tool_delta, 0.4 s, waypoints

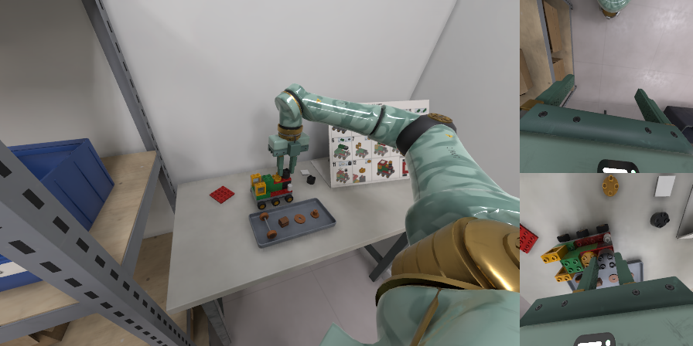R 85 324 461, 1 100 0, 95 -1 32, 30. L -401 276 -334, 1 100 0, 20 0 -98, 110. Base. Head -42 36. Camera 429, 0 59 81, 100 0 0

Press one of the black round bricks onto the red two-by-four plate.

R499499509500500501471 L500500500 E500500
